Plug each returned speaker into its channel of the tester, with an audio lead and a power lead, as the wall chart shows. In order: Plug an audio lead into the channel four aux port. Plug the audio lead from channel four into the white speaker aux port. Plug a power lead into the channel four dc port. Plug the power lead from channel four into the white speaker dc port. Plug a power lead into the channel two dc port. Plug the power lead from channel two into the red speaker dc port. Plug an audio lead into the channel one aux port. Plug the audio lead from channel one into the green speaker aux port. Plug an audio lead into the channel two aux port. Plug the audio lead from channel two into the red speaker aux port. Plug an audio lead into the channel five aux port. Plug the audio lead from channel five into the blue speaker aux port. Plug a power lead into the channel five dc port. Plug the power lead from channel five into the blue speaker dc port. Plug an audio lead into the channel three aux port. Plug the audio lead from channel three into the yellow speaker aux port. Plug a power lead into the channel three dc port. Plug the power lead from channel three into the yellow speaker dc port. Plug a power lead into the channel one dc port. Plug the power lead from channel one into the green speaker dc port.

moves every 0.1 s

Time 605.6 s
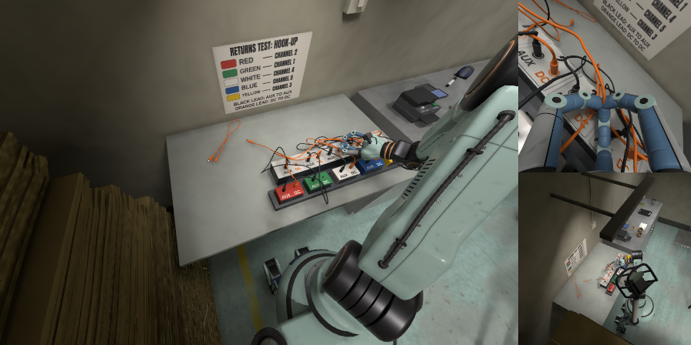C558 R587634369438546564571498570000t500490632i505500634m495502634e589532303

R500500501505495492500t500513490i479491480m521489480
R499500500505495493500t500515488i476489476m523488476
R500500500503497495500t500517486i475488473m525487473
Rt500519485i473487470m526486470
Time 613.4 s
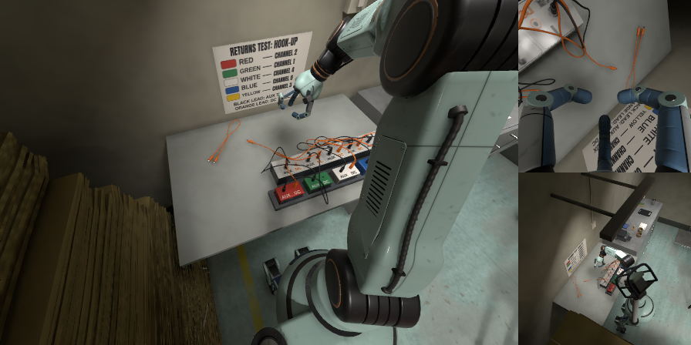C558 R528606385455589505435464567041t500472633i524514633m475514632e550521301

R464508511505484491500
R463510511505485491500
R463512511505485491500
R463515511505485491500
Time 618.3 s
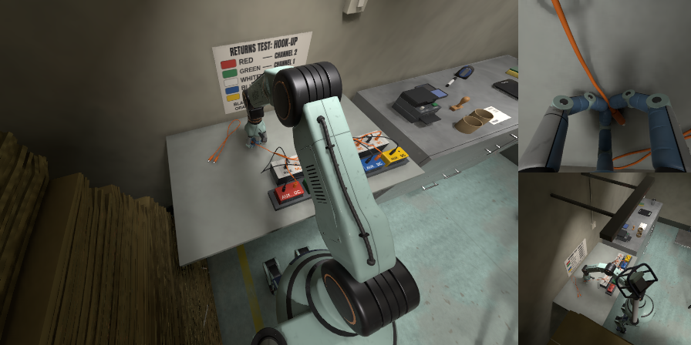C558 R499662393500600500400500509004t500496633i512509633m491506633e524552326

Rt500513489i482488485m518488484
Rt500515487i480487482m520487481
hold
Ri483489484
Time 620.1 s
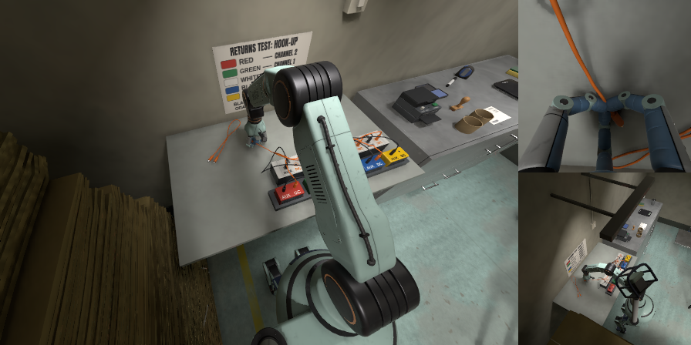C558 R499661393500600500400500509000t500498631i507506630m493504631e524552325

R500489500
R500486500
R500484501
R500483500
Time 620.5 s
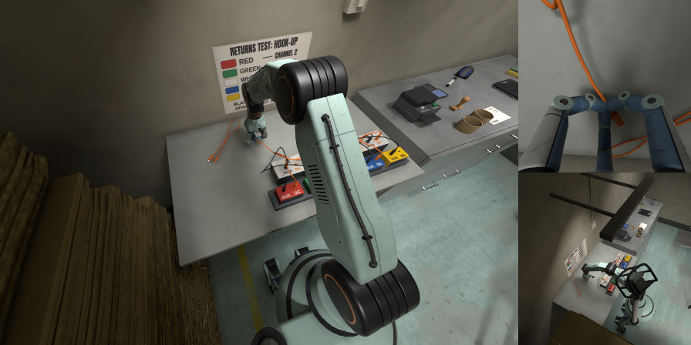C558 R499655393500600500400500509000t500498631i507506630m493504631e524549324

R500484500
R500490500
hold
hold
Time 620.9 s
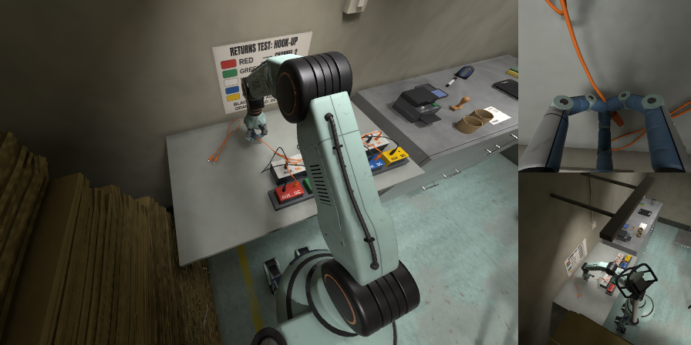C558 R499651393500600500400500509000t500498631i507506630m493504631e525547322

R509496503
R519492505500501501500t500517485i480487479m523487477
R524490506499506502500t500518484i479487478m524486476
R522491506499511503500
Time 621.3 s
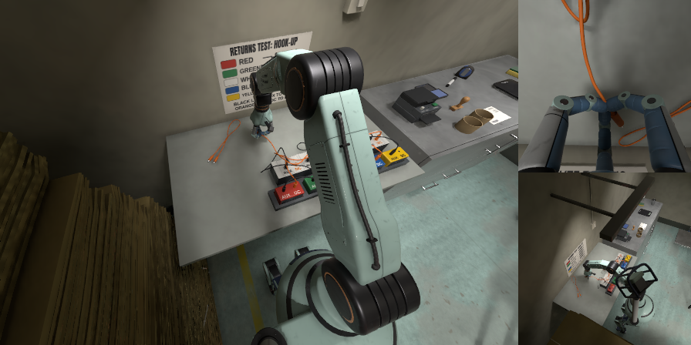C558 R507648395498600499401498515000t500498631i507506630m493504631e528545322

R524490506499515503500
R526489506498517504500
R528488507498518504500t500518484
R528488508499518504500
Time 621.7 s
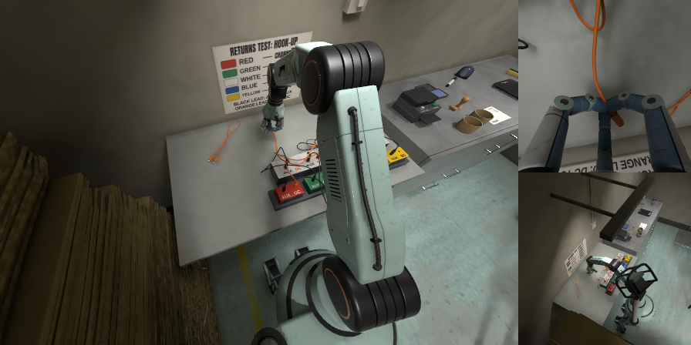C558 R518643398492600499408493540000t500498631i507506630m493504631e535543323

R528488507499518505500
R529489507499517505500i479486478
R529489507499517505500
R529488507499518505500
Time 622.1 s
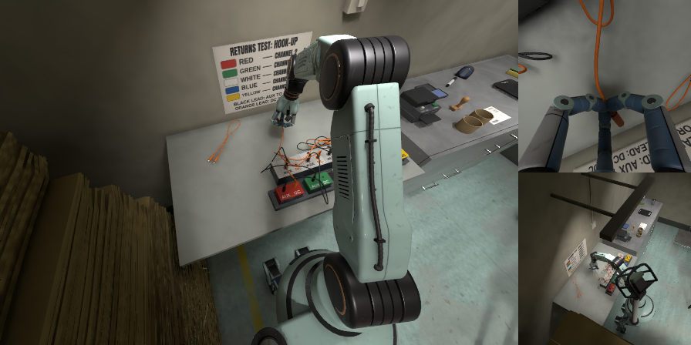C558 R530638401484599500423488562000t500498631i507506630m493504631e543541322

R529487507499518505500m524486475
R529488507499517505500t500517485i480487480m523486478
R530488507499517506500t500514489i484489485m519488483
R530488507499517506500t500510492i488492490m515491488
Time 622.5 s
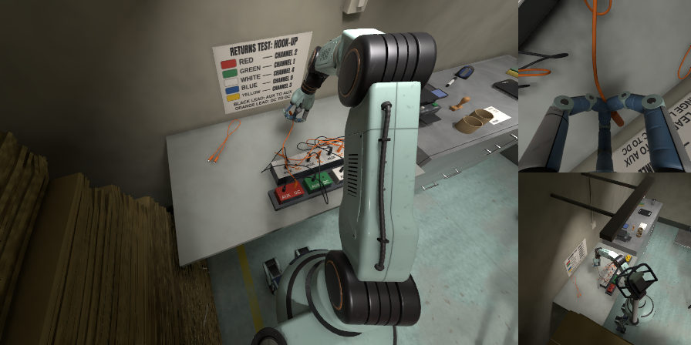C558 R542633404477597504443483580000t500498631i508506631m493504631e551539322

R530488507499518506500t500508494i491493492m513493491
R530488507499518506500t500509494
R530488507499517506500
R530487507500517507500t500509493i489493491m514492490
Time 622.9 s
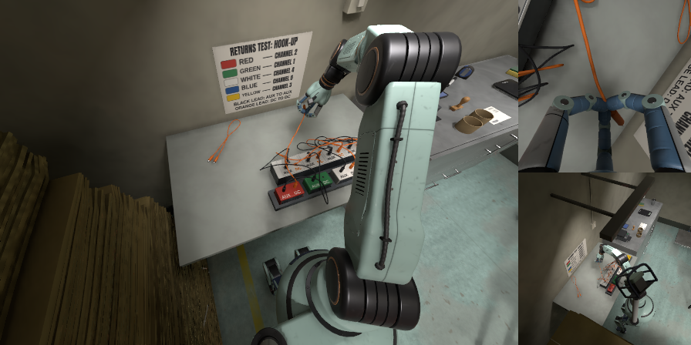C558 R555627407470595510468480592000t500498632i508505631m492504632e558539321

R530487507500517507500t500510492i489493490m514492489
R531487507500517507500i488492490m515492489
R532487507500517507500t500511492i488492489m515491488
R533486507500517508500t500512490i486491487m517490486
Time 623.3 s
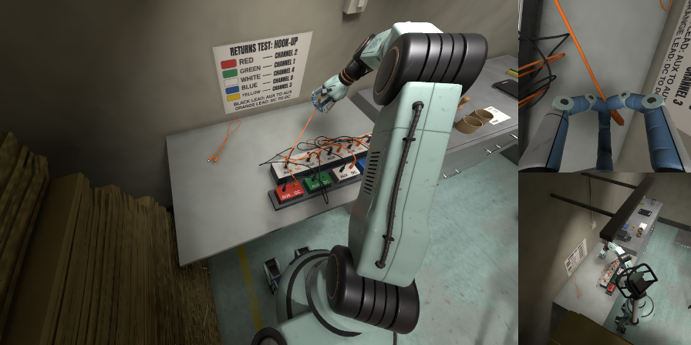C558 R568621410463591519495478597000t500498632i508505631m492504632e566539320

R533486507500516508500t500514488i484490484m519489483
R533486507500516508500t500515487i482489483m520488481
R533485506501516508500i482489482m521488481
R533484505501517509500
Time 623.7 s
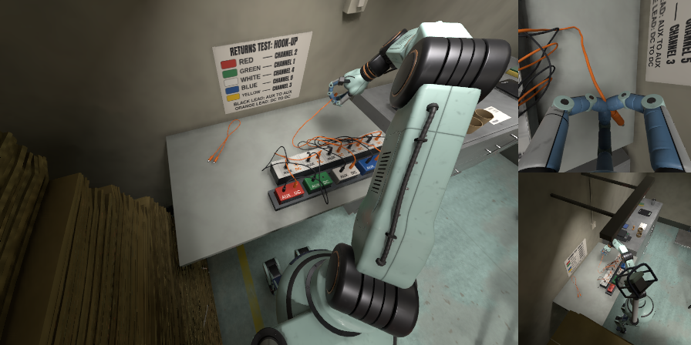C558 R582614413458586529521478595000t500498632i508505631m493504631e573540318

R533484505501516509500t500514489i484490485m519489484
R534483504501516509500t500510492i488492490m515491489
R533482500501516509500t500509493i490493491m513492490
R532481495501516510500
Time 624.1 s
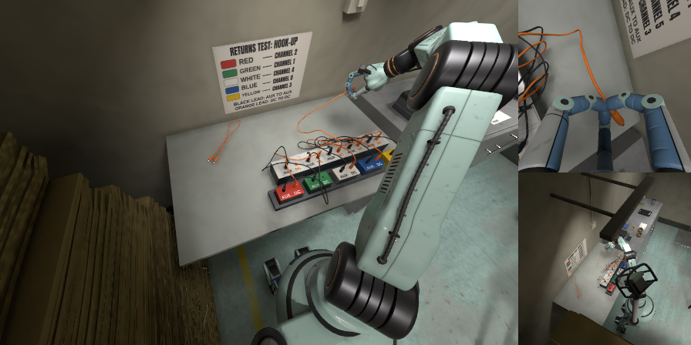C558 R596607414455580540546482587000t500498632i508505632m492504632e581540316

R529485489499515511500
R526490484497514511500
R525494481497514511500
R525495480497514511500
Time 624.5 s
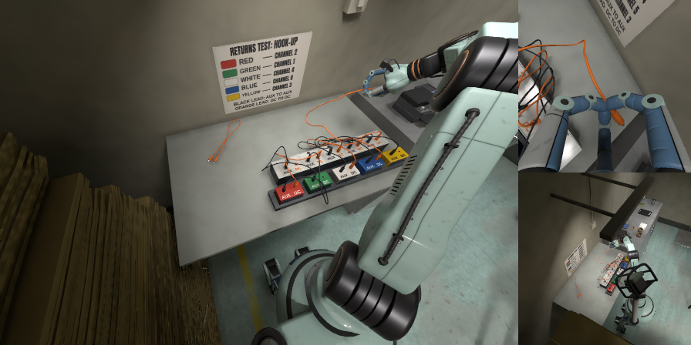C558 R606603408452574547564493577000t500498632i508505632m492504632e586537311

R525496480497514512500
R525498480497513512500
R525499480496513512500
R525499480496514512500
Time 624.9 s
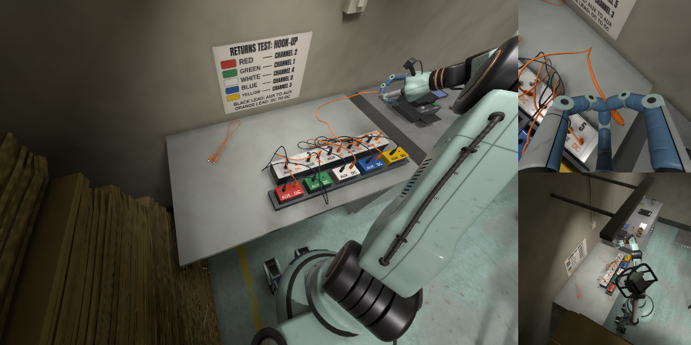C558 R619601398449567555579511560000t500498632i508505632m492504632e591535306

R524500481497513512500
R524501480498513512500
R525502480498513512500
R525502480498513512500
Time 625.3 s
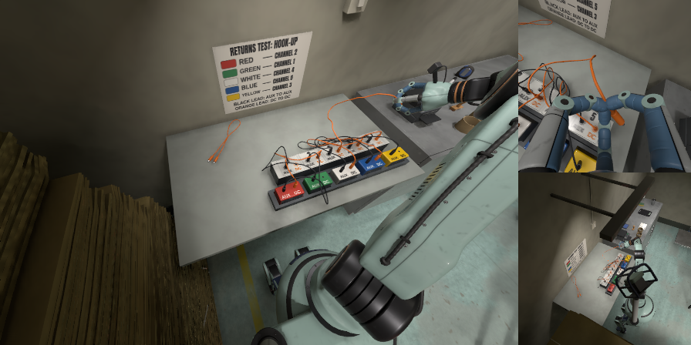C558 R629601390450559563586528543000t500498632i508505632m492504632e596535301

R524503481498513513500
R524504481498513513500
R524505481498513513500
R522505482498512512500
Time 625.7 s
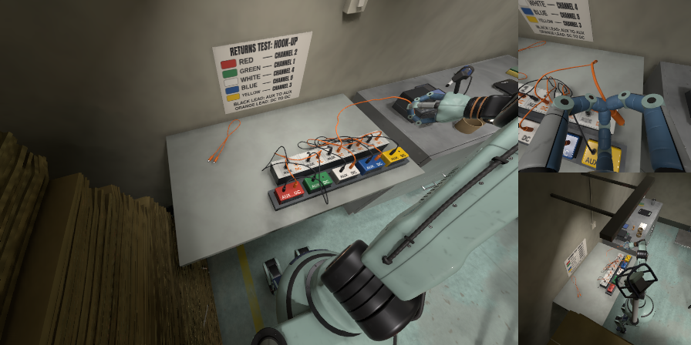C558 R639603382452552571585546525000t500498632i508505632m492504632e602535296

R514503488499508508500
hold
hold
hold
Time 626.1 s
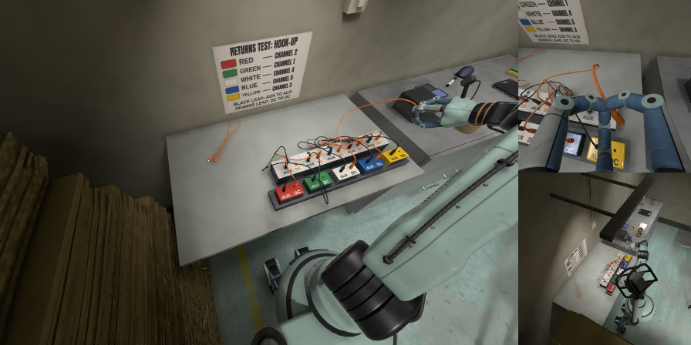C558 R642603380453550573584550521000t500498632i508505632m492504632e604536295

hold
hold
hold
R509505492500505506500
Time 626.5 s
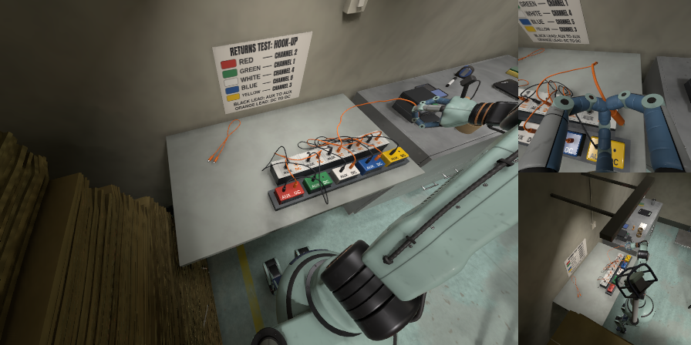C558 R642603380453549573584550520000t500498632i508505632m492504632e604536295

R518510485499510511500
R521515483499511514500
R517519486499511515500
R512523490498509515500
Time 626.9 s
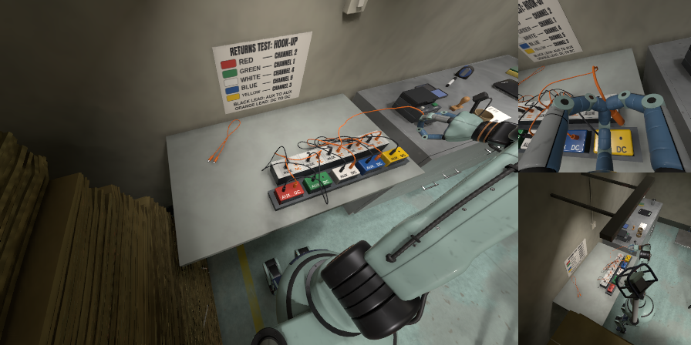C558 R650610373456541580573568506000t500498632i508505632m492504632e610539293

R508525493498508515500
R505524496499507514500
R503522497499505511500
R501520498499503507500
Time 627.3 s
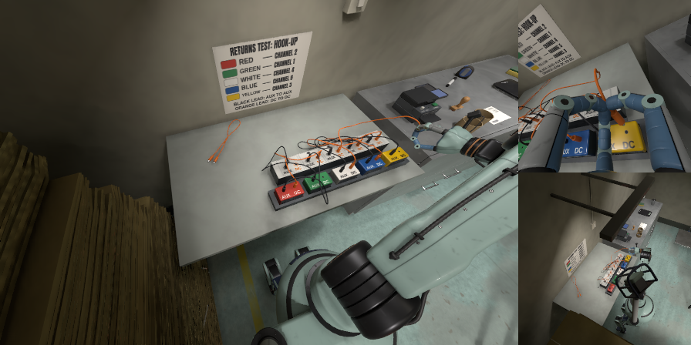C558 R652620372456534583560580499000t500498632i508505632m492504632e616546293

R500518500499502504500
R500511500
hold
hold
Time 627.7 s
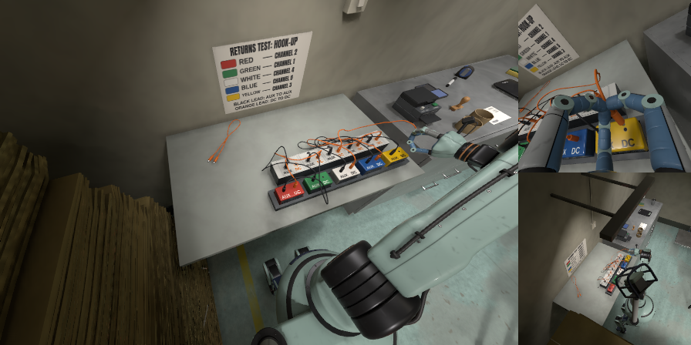C558 R652624371456533583558582498000t500498632i508505632m492504632e617549294

hold
hold
R500500500500500501500
hold
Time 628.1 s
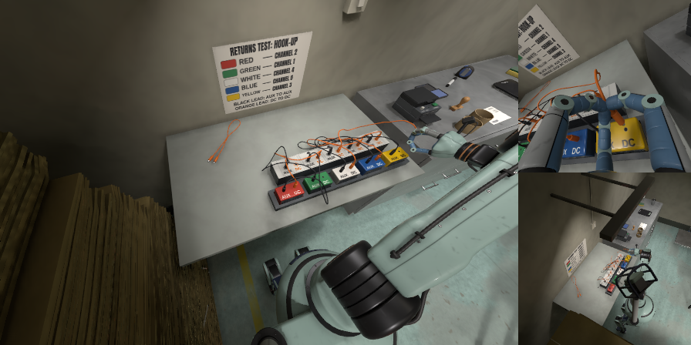C558 R652624371456533583557582498000t500498632i508505632m492504632e617549294

hold
R500503498
R500507496
R499510497
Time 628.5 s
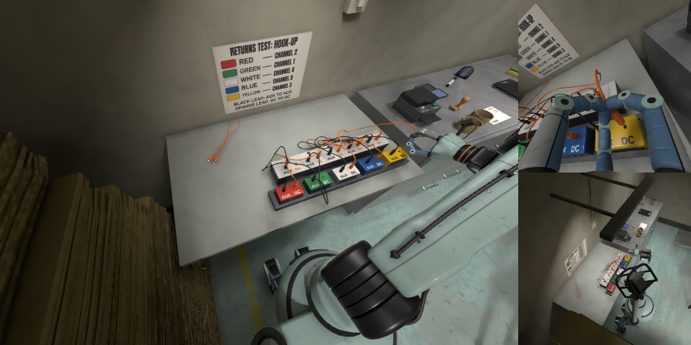C558 R652626370456533583557582498000t500498632i508505632m492504632e618550294

R497511500
R496511502
R496511502
R496511502
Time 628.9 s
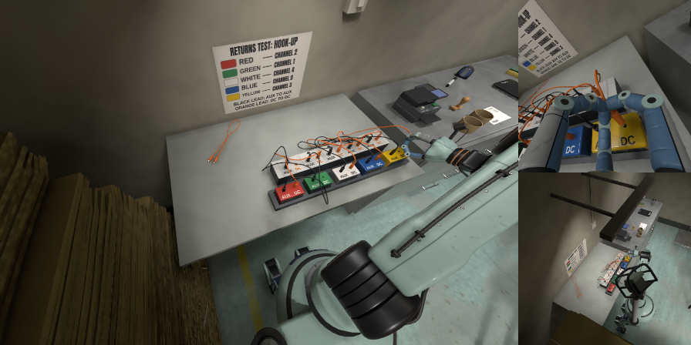C558 R651630371456533583557582498000t500498632i508505632m492504632e619552295

R497510502
R497508502
R497507501
R498506501
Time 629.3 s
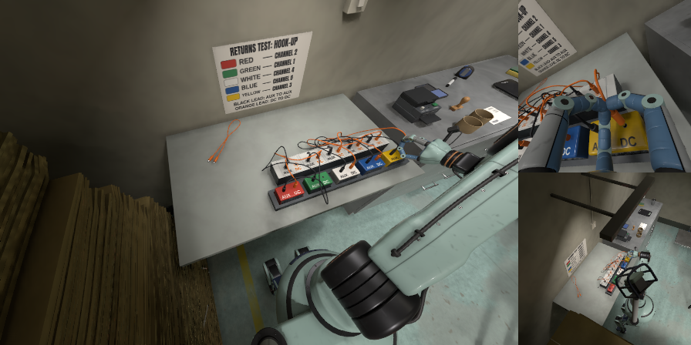C558 R649633372456533583557582498000t500498632i508505632m492504632e619553296

R499505501
R501502499497501499500
R503499497495501499500
R504498495494501500500i489493490m514492489
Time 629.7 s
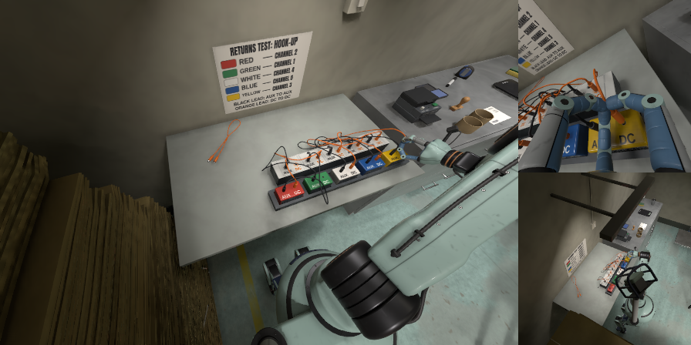C558 R650634371457537582558581493000t500498632i508505632m492504632e619553296

R505499495493501500500t500510492i488493490
R504500495493501499500t500511492i487493489m515492488
R504500496494501499500i487492489m516491488
R502500498496501500500t500511491i487492488m516491487
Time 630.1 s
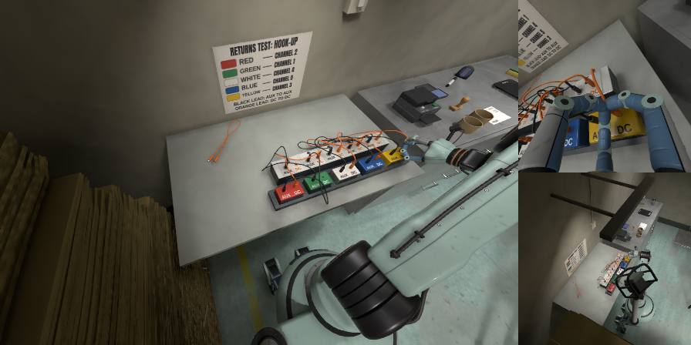C558 R652634369458545579558580485000t500498632i508505632m493504632e618550295

R501500499t500512491i486492488
Rt500512490i485492487m517490486
Rt500513490i485491486
Rt500514488i483490484m519489483
R500502500
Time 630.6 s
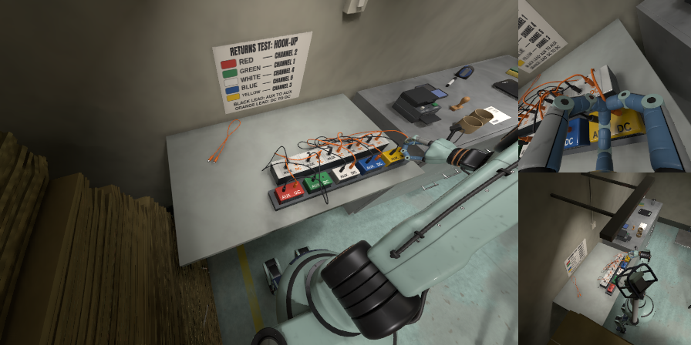C558 R652634369459545579558580484000t500498632i508505632m493504632e617550295

R500504500t500515488i483490483m520489482
R500506500t500516487i481489482m521488481
R500508500t500517485i479488479m523487478
R500509500t500519483i477487476m525486474
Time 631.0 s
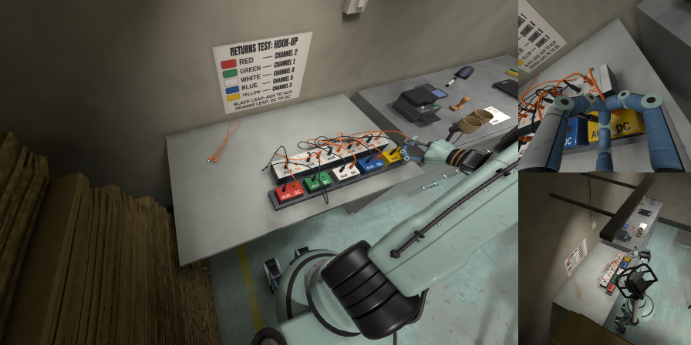C558 R652636369459545579558580485000t500498632i508504631m493504631e618550295

R500510500t500519482i477487475
R500510500i477488476
R500510500
hold
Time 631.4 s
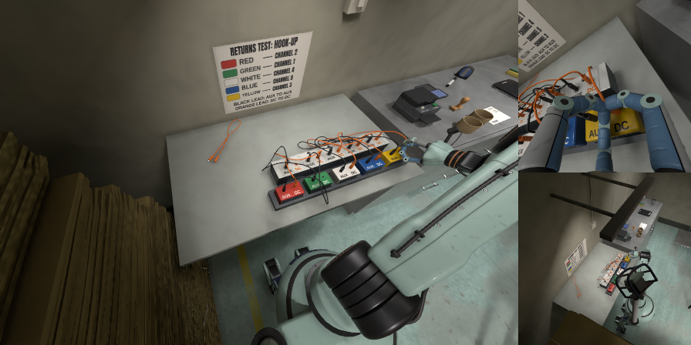C558 R652637369459545579558580485000t500498631i508504631m493503631e619551295

R500507500
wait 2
R500504500t500516485i480490480m522488478
R500502500t500501495i493497492m508496491
R500501500t500482501i509507500m490507500
